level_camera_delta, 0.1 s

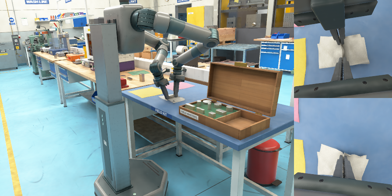R 192 550 1799, -10 99 -6, 54 0 -84, 4. L 124 549 1757, 31 93 19, 54 0 -84, 4. Base. Camera 566, -2 30 96, 100 5 0

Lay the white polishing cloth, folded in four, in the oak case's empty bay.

R500502499499500500496 L500501500500500500502 B500500500
